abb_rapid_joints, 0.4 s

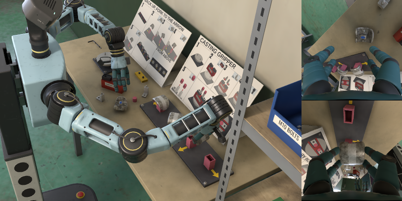R joints 73 54 -54 66 -84 101 -2, 546 -351 1038, 0 41 -91, -97 -22 -9, 51, tips 18 -33 130, 19 35 131, -19 34 131, -19 -31 131. L joints 88 50 -87 126 -84 68 140, 373 48 1012, 0 -41 -91, 43 82 -37, 81, tips 19 49 131, 19 -48 131, -19 -49 131, -19 49 131. Torso joints 722. Base. Camera -48 -1275 2116, 30 70 -65, 93 -37 3
T_ROB_R: MoveAbsJ [72.6,54.2,-54.4,65.7,-84.0,101.1,-2.2], vmax, fine, tool0;
T_ROB_R: g_MoveTo 51.3;
T_ROB_R: Set_thumb [18.4,-32.6,130.4];
T_ROB_R: Set_index [18.6,34.9,130.8];
T_ROB_R: Set_middle [-18.6,33.6,131.1];
T_ROB_R: Set_ring [-18.6,-31.4,130.9];
T_ROB_L: MoveAbsJ [88.0,49.9,-87.2,125.9,-84.2,68.1,139.5], vmax, fine, tool0;
T_ROB_L: g_MoveTo 80.8;
T_ROB_L: Set_thumb [19.1,48.7,130.9];
T_ROB_L: Set_index [18.6,-48.3,131.0];
T_ROB_L: Set_middle [-18.6,-48.8,130.8];
T_ROB_L: Set_ring [-18.6,49.0,131.1];
Set_torso [722.3];
Set_base [0.0,0.0,0.0];

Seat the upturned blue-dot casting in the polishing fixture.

T_ROB_R: MoveAbsJ [77.0,48.6,-64.4,60.7,-104.1,98.7,1.5], vmax, fine, tool0;
T_ROB_R: g_MoveTo 36.4;
T_ROB_R: Set_thumb [18.3,-10.1,124.2];
T_ROB_R: Set_index [18.6,-1.7,118.7];
T_ROB_R: Set_middle [-18.6,-2.8,118.1];
T_ROB_R: Set_ring [-18.6,4.3,117.4];
T_ROB_L: MoveAbsJ [91.4,33.2,-96.2,119.8,-92.0,83.2,152.6], vmax, fine, tool0;
T_ROB_L: g_MoveTo 80.9;
T_ROB_L: Set_thumb [19.1,49.1,130.9];
T_ROB_L: Set_index [18.6,-48.4,131.0];
T_ROB_L: Set_middle [-18.6,-48.6,130.8];
T_ROB_L: Set_ring [-18.6,49.1,131.1];
Set_base [0.0,0.2,0.0];
